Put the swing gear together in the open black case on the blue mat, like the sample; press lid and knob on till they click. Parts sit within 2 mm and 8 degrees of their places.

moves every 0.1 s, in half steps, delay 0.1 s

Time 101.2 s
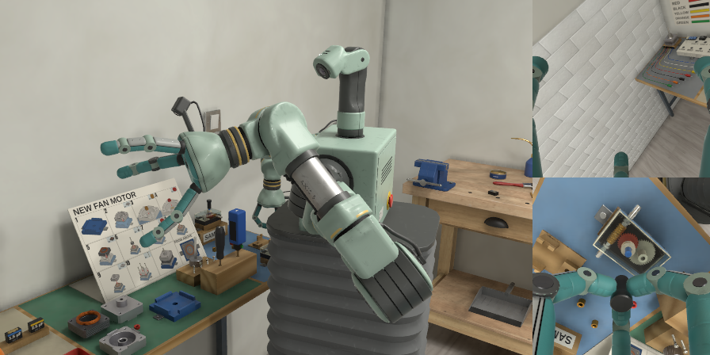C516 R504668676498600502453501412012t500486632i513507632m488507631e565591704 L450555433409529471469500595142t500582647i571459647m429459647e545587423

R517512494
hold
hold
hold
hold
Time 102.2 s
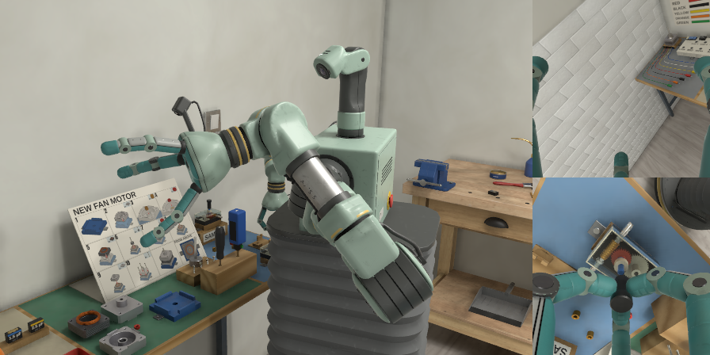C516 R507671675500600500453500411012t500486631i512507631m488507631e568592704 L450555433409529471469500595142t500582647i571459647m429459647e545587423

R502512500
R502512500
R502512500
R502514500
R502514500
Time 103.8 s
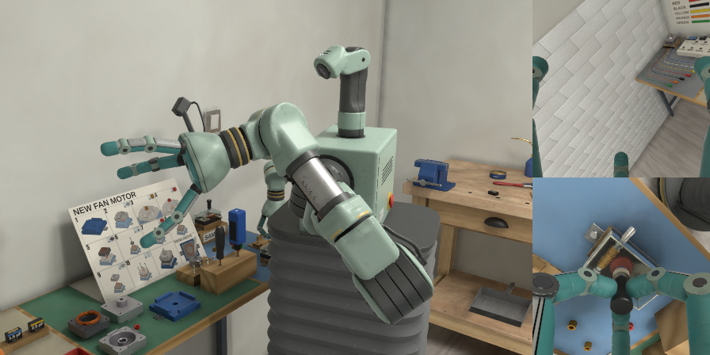C516 R507678675500600501454501411011t500487630i512507630m488506630e566595704 L450555433409529471469500595142t500582647i571459647m429459647e545587423

R504500500t500502499i496497498m504498498
R504498500t500499500i500500501m500500501
R504492500t500498500i501501500m499501500
R504474500t500497500i502502500m498501500
R504448500t500497500i503502500m497502500
R506418497502500502500t500493501i506504500m493504500
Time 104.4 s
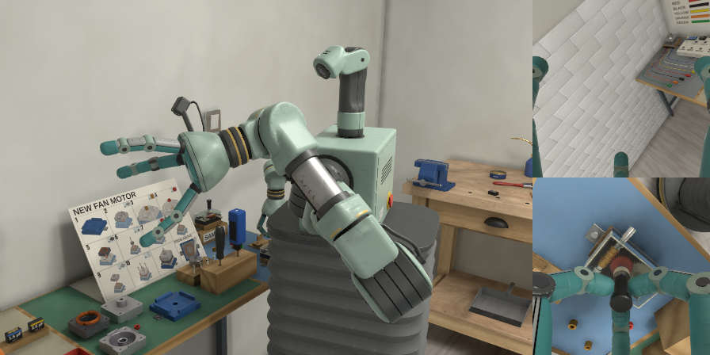C516 R507674675501600501453501411018t500483631i514509631m486508631e567593704 L450555434409529471469500595142t500582647i571459647m429459647e545587423

R511402489504500504500t500493501i507504501m493504501
R518406484504500504500t500495501i505503501m495503501
R518422482t500498501
R513452487i501500501
R507476493500500500500m500501501
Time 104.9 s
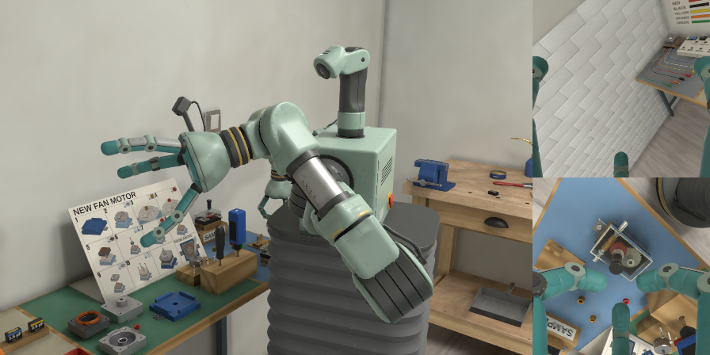C516 R509658673498600503453501412031t500476632i520512632m479511632e571588704 L450555433409529471469500595142t500582647i571459647m429459647e545587423

hold
R502498500
hold
hold
hold
hold
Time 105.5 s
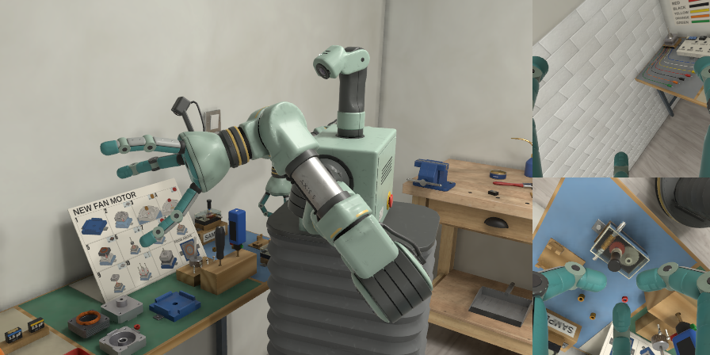C516 R509657673498600503453501411032t500476632i521512632m479512633e572588704 L450555433409529471469500595142t500582647i571459647m429459647e545587423

hold
hold
hold
hold
hold
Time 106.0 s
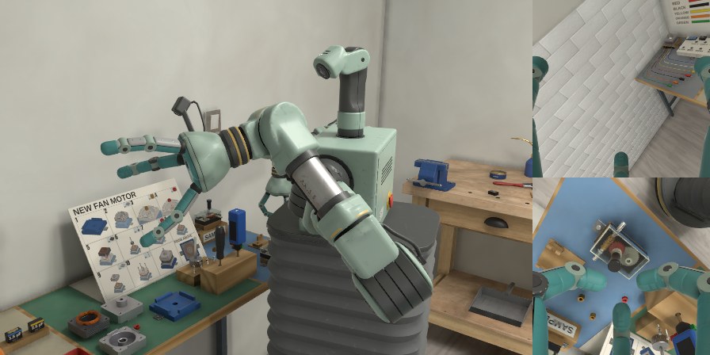C516 R510657673498600503453501411032t500476632i521512632m479512633e572588704 L450555433409529471469500595142t500582647i571459647m429459647e545587423

hold
hold
hold
hold
hold
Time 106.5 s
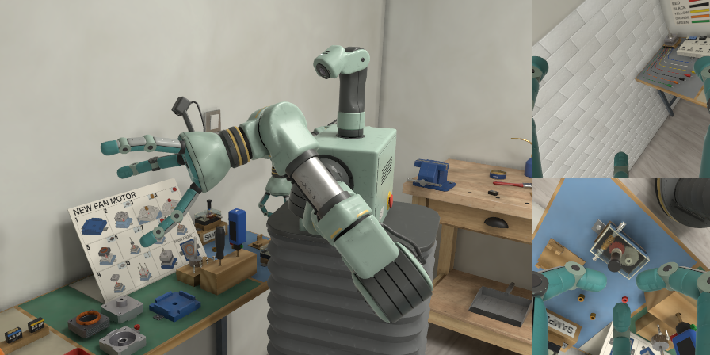C516 R510657673498600503453501411032t500476632i521512632m479512633e572588704 L450555433409529471469500595142t500582647i571459647m429459647e545587423

done
